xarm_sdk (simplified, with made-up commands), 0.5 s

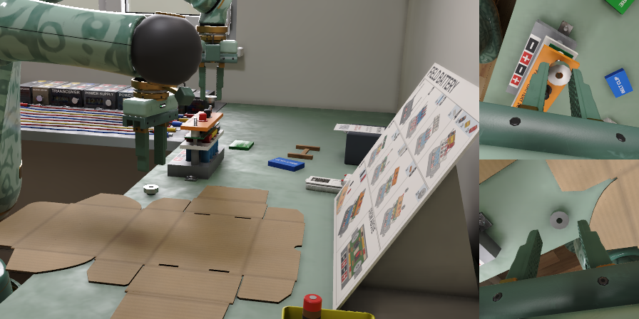R 395 -118 64, 0 0 -100, -68 -74 0, 44. L 564 111 150, 0 -1 -100, 98 -18 0, 25. Base. Camera 240 -1140 352, 29 92 -26, 96 -29 3
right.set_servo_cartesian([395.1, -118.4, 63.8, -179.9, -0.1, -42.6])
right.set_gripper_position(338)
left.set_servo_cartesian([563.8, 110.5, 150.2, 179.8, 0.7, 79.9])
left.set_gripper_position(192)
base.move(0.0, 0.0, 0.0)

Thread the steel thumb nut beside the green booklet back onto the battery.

right.set_servo_cartesian([395.1, -118.1, 63.8, -179.9, -0.1, -42.6])
left.set_servo_cartesian([563.1, 107.2, 149.2, 180.3, 0.7, 100.1])
left.set_gripper_position(2)
